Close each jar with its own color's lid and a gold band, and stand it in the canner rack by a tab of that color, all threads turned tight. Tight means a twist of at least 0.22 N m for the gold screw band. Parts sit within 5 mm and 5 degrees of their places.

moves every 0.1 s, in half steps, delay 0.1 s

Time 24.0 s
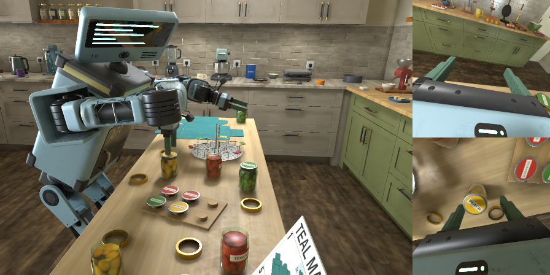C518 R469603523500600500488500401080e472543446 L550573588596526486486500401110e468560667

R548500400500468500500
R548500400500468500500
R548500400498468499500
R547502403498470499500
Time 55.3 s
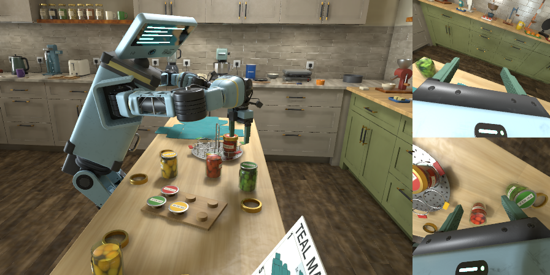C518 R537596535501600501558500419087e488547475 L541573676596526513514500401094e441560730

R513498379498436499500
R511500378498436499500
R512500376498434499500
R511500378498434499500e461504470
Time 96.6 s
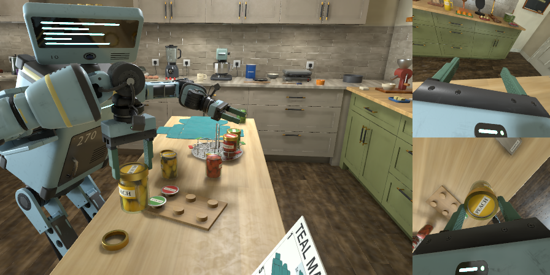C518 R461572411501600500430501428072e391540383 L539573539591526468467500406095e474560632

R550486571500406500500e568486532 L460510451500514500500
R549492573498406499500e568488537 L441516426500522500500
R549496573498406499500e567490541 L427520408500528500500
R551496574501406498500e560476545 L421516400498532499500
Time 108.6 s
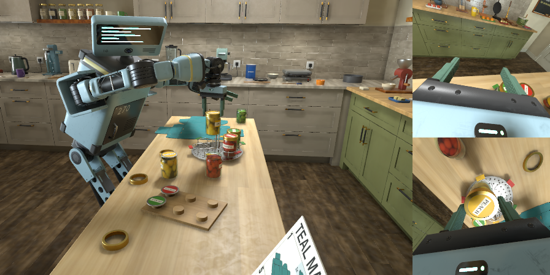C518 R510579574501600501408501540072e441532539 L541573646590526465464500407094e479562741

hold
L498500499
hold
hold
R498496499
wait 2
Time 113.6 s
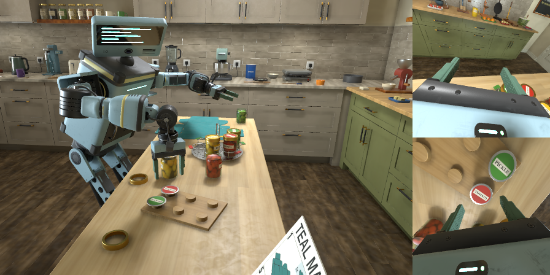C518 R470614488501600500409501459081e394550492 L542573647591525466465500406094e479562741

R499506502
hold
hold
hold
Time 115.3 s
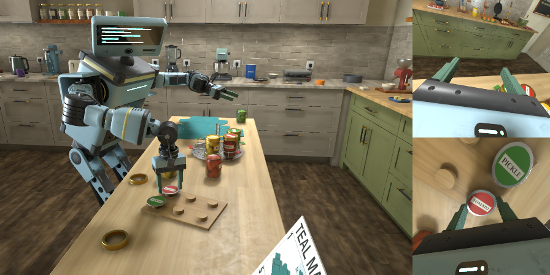C518 R470628489500600500409500457065e395556493 L542573647591525466465500406094e479562741

R513406512498462499500e503460503
R524394524500446500500e514458508
R542398540500438500500e537460517
R557416554499436502500e557464527
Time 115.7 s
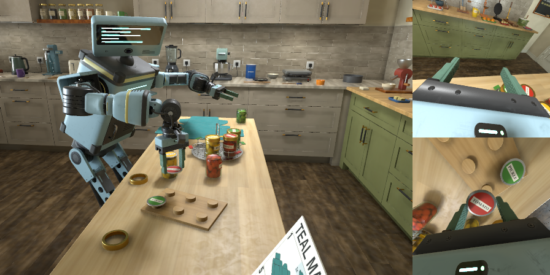C518 R474606492502600500428501430065e396548493 L542573647591525466465500406094e479561741

R572438567499436502500
R583458579500438500500
R586480582500438500500
R588492582500438500500
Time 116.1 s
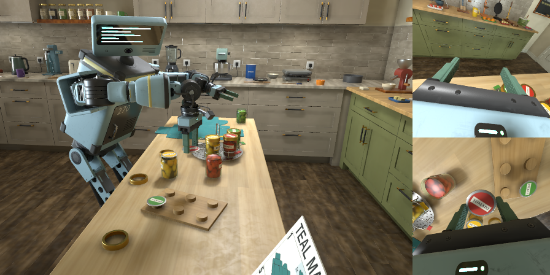C518 R488595506501600500464500407065e411543501 L542573647591525466465500406094e479561741

R590498585498436499500e589500574
R588500584498438499500e585498586
R583500579498442499500
R573500570501448498500
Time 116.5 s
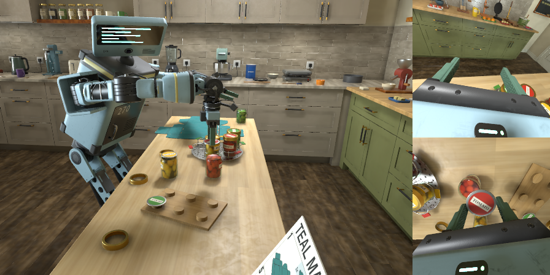C518 R510593527500600500516500401065e431543518 L542572647591525466465500406094e479561741

R550510548500466500500 L500506500501500502500
R530506526499482498500
R512504510
R503502503500498500500
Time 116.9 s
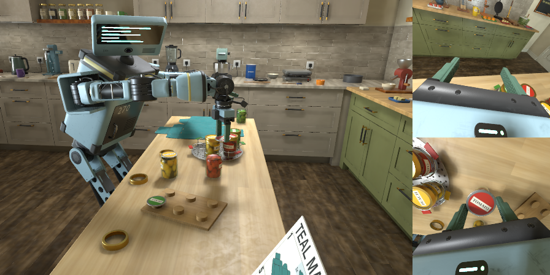C518 R519594536501600500538499408065e442545534 L542573647590526466465500406094e479561741

hold
R500500500
hold
hold
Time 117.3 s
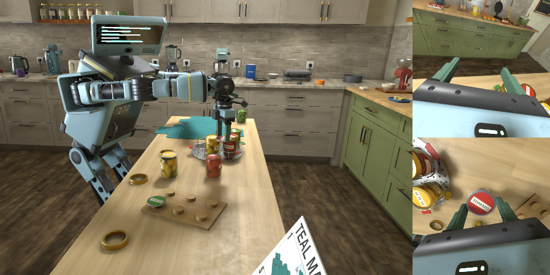C518 R520595536501600500539499408065e443545535 L542573647590526466465500406094e479561741

hold
hold
R481512492
R462528487
R456546485
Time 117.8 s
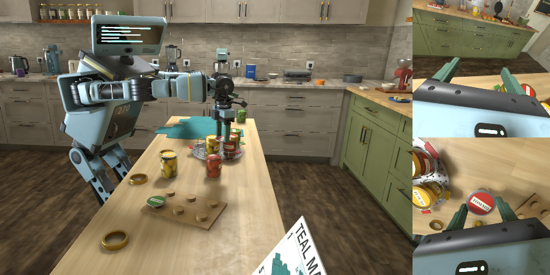C518 R518595536501600499538499408065e441545532 L542573647590526466465500406094e479561741

R462556489502500501500e467514451
R477550493e481514472
R492536498
R499524502
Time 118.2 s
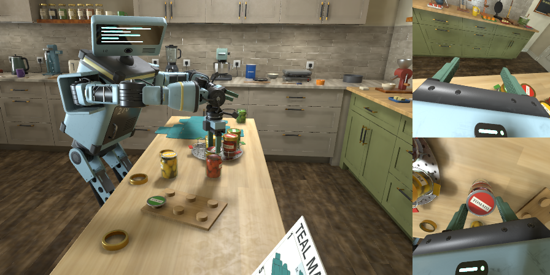C518 R511606533501600500538500408065e434549521 L542573647590526466465500406094e479561741

R500516500500500500515 L500498500
R500508500
hold
hold
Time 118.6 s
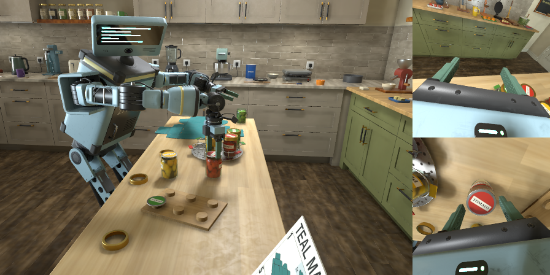C518 R510610533501600500538500408077e434551521 L542573647590526466465500406094e479561741

hold
hold
R492478498500496500500
R478460496500490500507
R447464490500478500500
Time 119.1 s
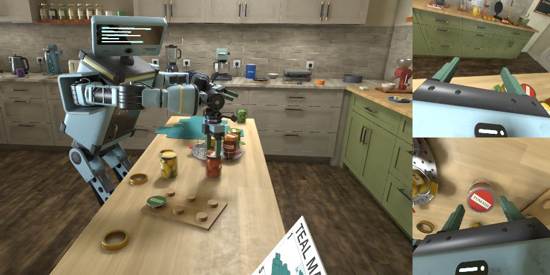C518 R510609533501600500540500408080e434550520 L542573647590526466465500406094e479561741

R413480485500464500500
R393490481500456500500e412484424
R383498480502452501500
R382500482501450502500
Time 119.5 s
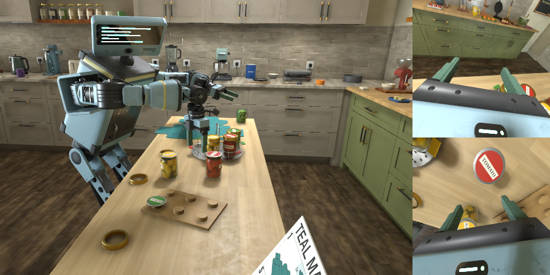C518 R490603529502600500564499423087e419546506 L542573647590526466465500406094e479561741

R383500480501450502500
R383500480499452502500
R381500479500452500500e390504461
R383500480502452501500e388502469
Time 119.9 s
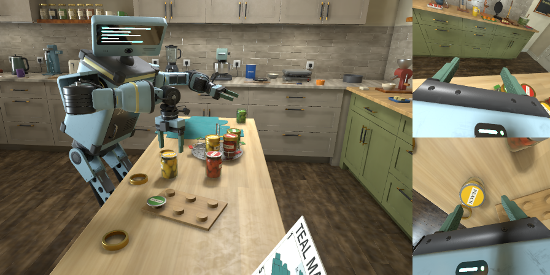C518 R468603525502600500585499448087e397547494 L542573647590526466465500406094e479561741

R383504480501452502500
R396518484499454502500
R416538488499458502500
R444564492501460502500
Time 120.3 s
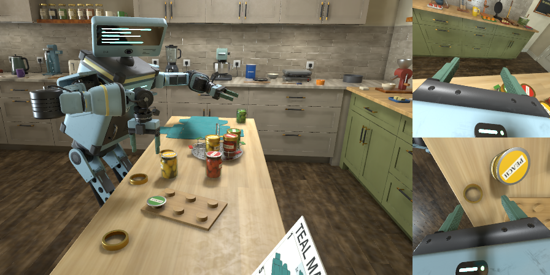C518 R443605521502600500598498481087e373550489 L542573647590526466465500406094e479561741

R468578495501464502500
R486562498500478500500
R496540499500490500500
R500518500
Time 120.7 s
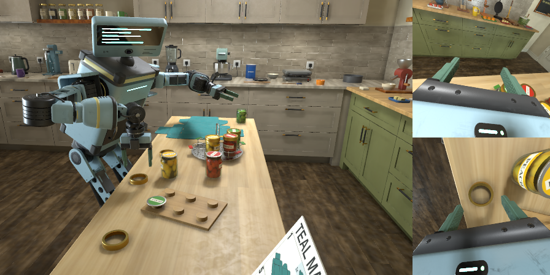C518 R435620520501600500600499506087e365556488 L542573647590526466465500406094e479562741

hold
hold
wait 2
R500518500
R500538500
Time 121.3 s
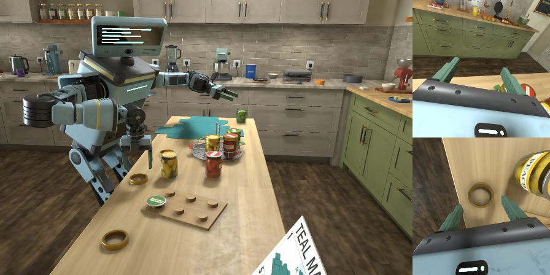C518 R435621520501600500600499507087e365556488 L542573647590526466465500406094e479562741

R500548500
R500550500e510508501
R500538500e510504501
R500524500500500500471e506500500
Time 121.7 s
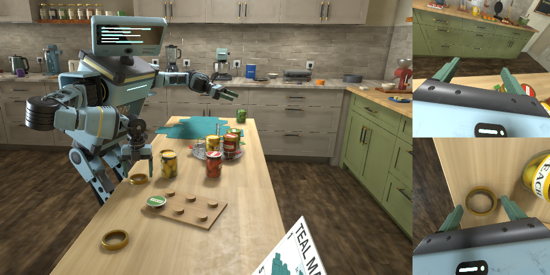C518 R435632520501600500600499507087e367558488 L542572647591526466465500406094e479561741

R500512500 L500504500500500500500
R500502500
hold
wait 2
R500470500500492500500
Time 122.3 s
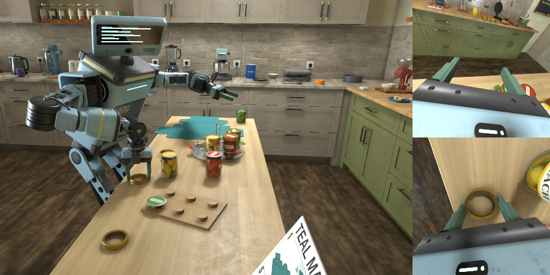C518 R435634520500600500600499507071e368558488 L542573647591526466465500406094e479561741

R502434501500484500500
R510404501498472499500
R518390503498460499500
R536396506500456500500
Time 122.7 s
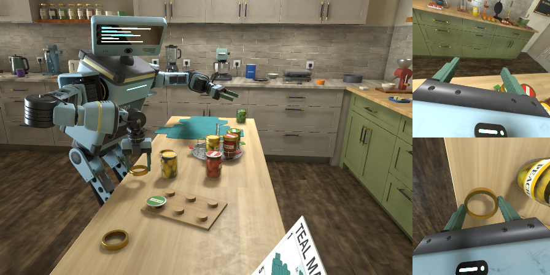C518 R436621520501600500598499519071e366556488 L542573647591526466465500406094e479561741

R556414508500458500500e558464502
R584450512500460500500e589468510
R606482517500458500500e604480514
R617500520500456500500e614490523
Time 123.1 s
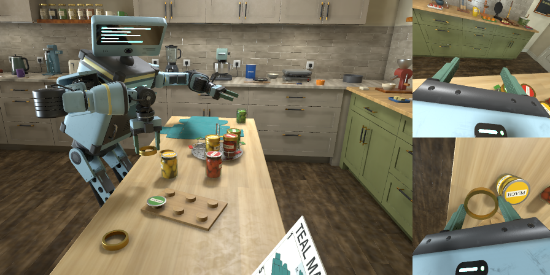C518 R448603522501600500587499549071e378549489 L542573647591526466465500406094e479561741

R623502522500456500500e617490535
R625500522499454498500e614492544
R625502520499454498500e606500550
R623506520499454498500e607502561
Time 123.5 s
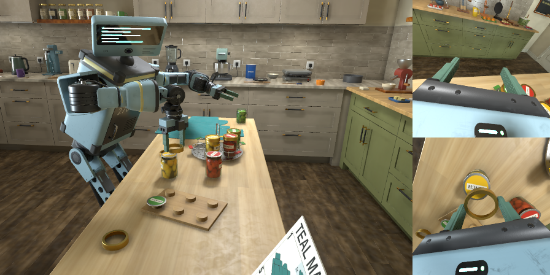C518 R471602526500600501568500573071e404546497 L542573647591526467465500406094e479561741

R622504519499456498500
R618496518499458498500
R599506517498464499500
R570508510499476498500
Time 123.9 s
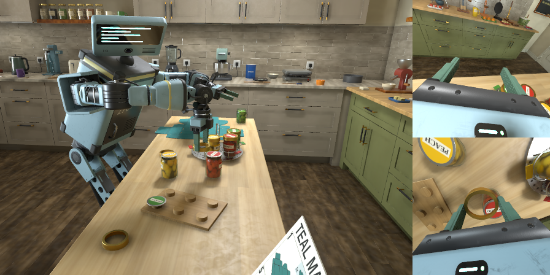C518 R501602531500600500536500593071e426548512 L542573647591526467465500406094e479561741

R541512504499488498500
R515510498501496498500
hold
R501500498
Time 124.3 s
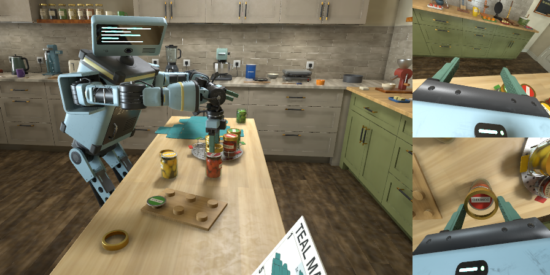C518 R511604533500600500524500597071e435550521 L542573647591526466465500406094e479561741

hold
hold
hold
R498508499
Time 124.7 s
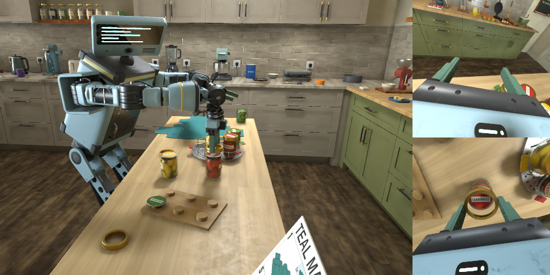C518 R511604533501600501524499597071e435550521 L542573647591526466465500406094e479561741

R498516501
R499520502
R500518500
R500516500
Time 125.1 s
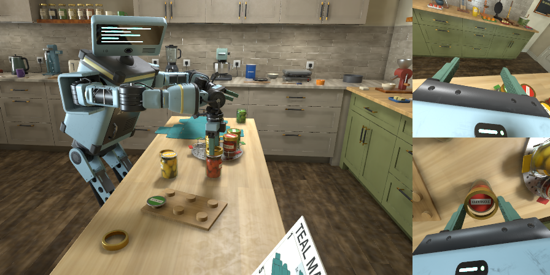C518 R511607533501600500524499597071e434551521 L542573647591526466465500406094e479561741

R500510500
R500506500
hold
hold
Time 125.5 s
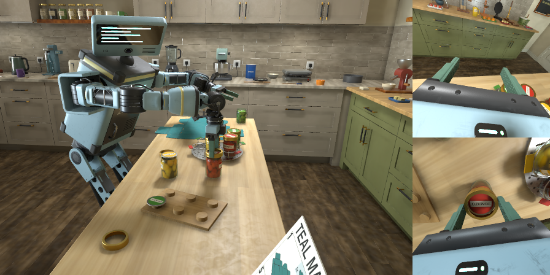C518 R511610533501600500524499597071e434553521 L542573647591526466465500406094e479561741

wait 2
R500504500
R500508500500504500500
R500508500500526500500e500496500
R500504500499552502500e501494502
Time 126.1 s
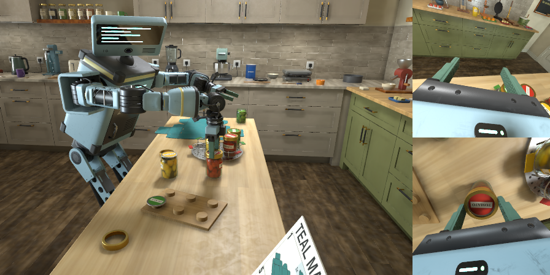C518 R511611533501600501528499596071e434553521 L542573647591526466465500406094e479561741

R498502499499578502500
R498502499500600500500
R500500500500610500500e498494501
R499502502500610500500
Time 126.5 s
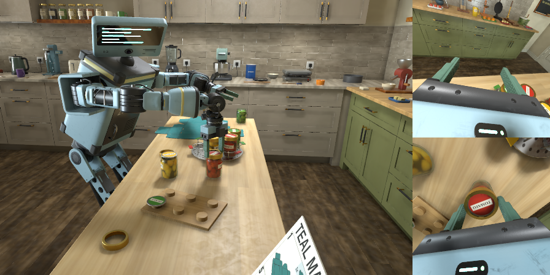C518 R511611533501600500580499560071e435553521 L542573647591526466465500406094e479562741

R501502502500610500500
R500502500502610499500e501498498
R500502500501610498500
R500502500500610500500
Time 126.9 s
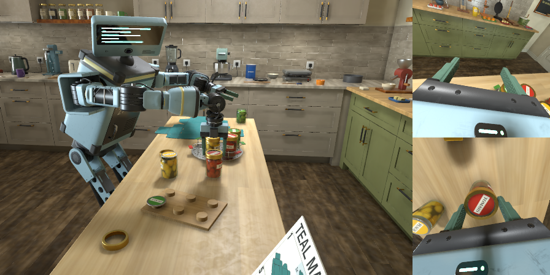C518 R511611533501600500598499481071e435552521 L542573647591526466465500406094e479561741

R502502501500612500500e499496502
R502502501501612498500
R502502501501610498500e500492500
R502502501501610498500
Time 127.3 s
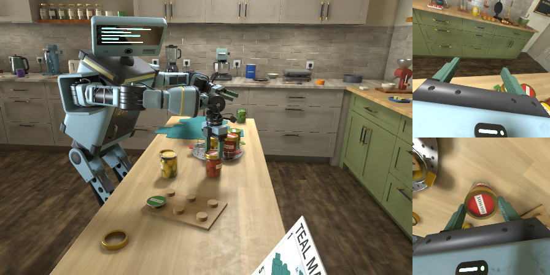C518 R511611533501600500551500414071e435551521 L542573647591526466465500406094e479561741

R502502501500610500500
R500502500500612500500e501494502
R501502498500612500500
R501502498500610500500
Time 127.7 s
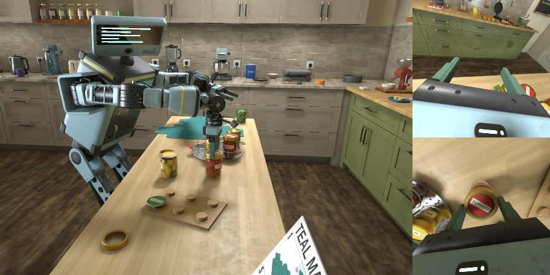C518 R511611533501600500470500405071e435550522 L542573647591526466465500406094e479561741

R501502498500610500500e499492502
R499502498500610500500
R499502498500610500500
R500502500501610498500
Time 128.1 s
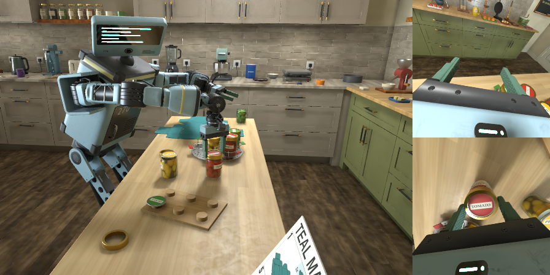C518 R511611533501600500414500449071e435548522 L542573647591526466465500406094e479561741

R500502500501612498500e500492500
R500502500501610498500
R500502500501610498500
R499502502501606498500e500492500
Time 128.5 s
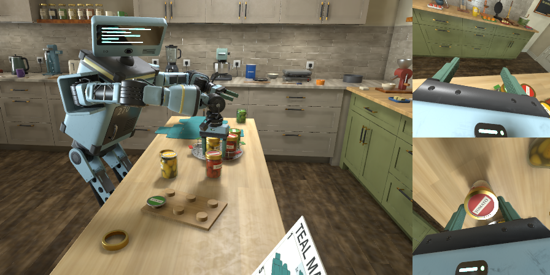C518 R511611533501600500408501540071e435547522 L542573647591526466465500406094e479561741

R500502500500580500500
R500498500500548500500
R502478501500510500500
R501454502500472500500
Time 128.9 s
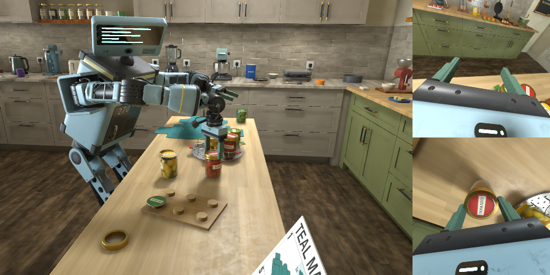C518 R510611533500600500439500579071e435547522 L542573647591526466465500406094e479561741

R501438502501436498500
R499434504501412498500e498470501
R499434504500402500500e496470505
R500436506498400499500e498474506
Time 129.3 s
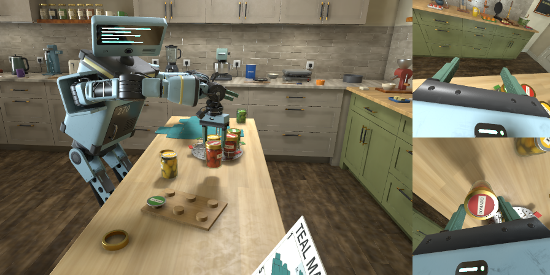C518 R510598534501600500408501538071e434542522 L542573647591526466465500406094e479561741

R497440510498398499500e499480504
R496440513500398500500e498478506 L497500497
R495440515499398502500e499478510 L480504477500506500500
R496440520500400500500e501478511 L460510451500514500500
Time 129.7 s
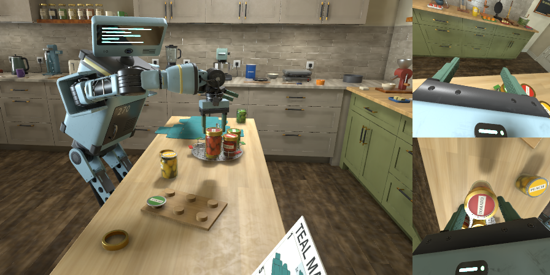C518 R510587535501600500404501472071e434537523 L542573646591526466465500406094e479561741

R493446525500398500500e498478508 L441516426500522500500
R491448529500398500500e499476510 L427518409500528500500
R489454536500398500500e500484508 L418520403500532500500
R487464544500400500500e498488506 L417520400500532500500
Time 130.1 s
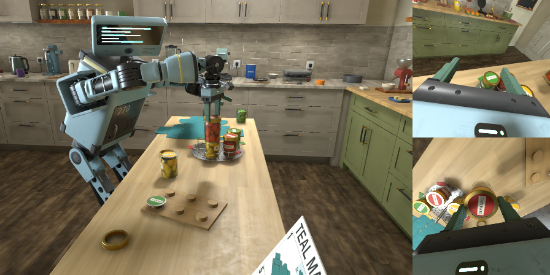C518 R508574542501600501460501408071e433532526 L528577629583526450449500414094e484563734

R485472550498400499500e500488506 L419518401500532500500
R484484554498398499500e503496505 L416522402500532500500
R483490558499398502500e504500507 L416520402500532500500
R483496558499398502500e505496510 L418518403499530502500
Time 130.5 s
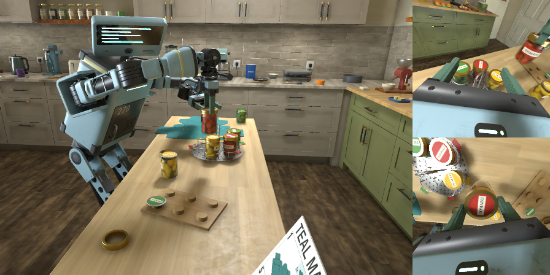C518 R505569553501600500535500406071e434530527 L510581607569526432429500429094e491568721

R483498558500398500500e506500508 L425518403499528502500
R484496556500402500500e506504508 L436516406500524500500
R485498552500410500500e509504511 L468514418500514500500
R486498546500420500500e509504511 L500506429
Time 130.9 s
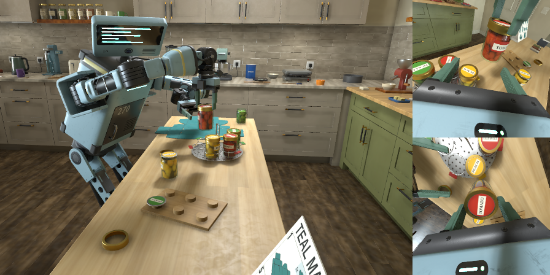C518 R501569565501600500590499456071e435530528 L495585585554526420417500444094e495572702

R489498536500444500500e506502508 L525502436
R493498525500468500500e506500508 L534500441
R497498512500484500500e499498502 L530500455
L522500469
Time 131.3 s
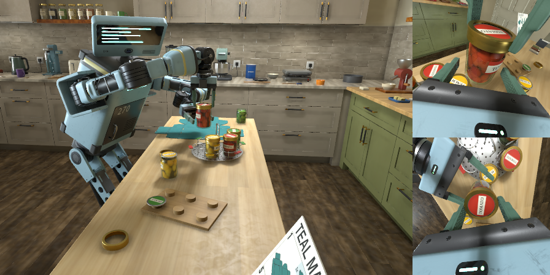C518 R499569572501600500600499492071e436531530 L500586571554526420417500444094e496572689

L510498486
hold
hold
L500500500
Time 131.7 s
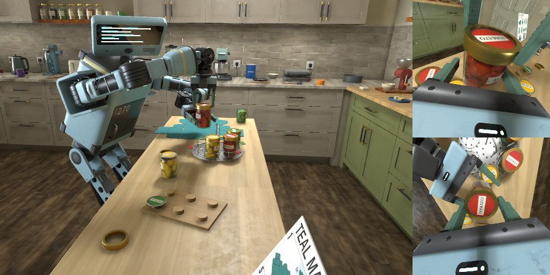C518 R499569572501600500600499493071e436531530 L502585569554526420417500444094e496572686

hold
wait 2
L500498500500500500470
hold
L498500499
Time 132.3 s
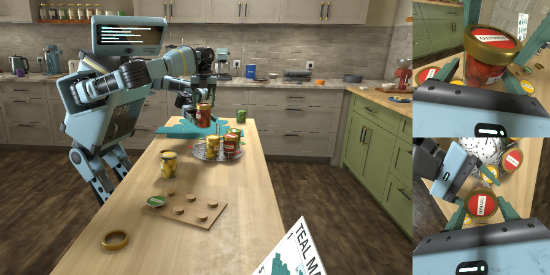C518 R499569572501600500600499493071e436531530 L502586569554526420417500444094e496572686

hold
hold
hold
R500496500500512500500
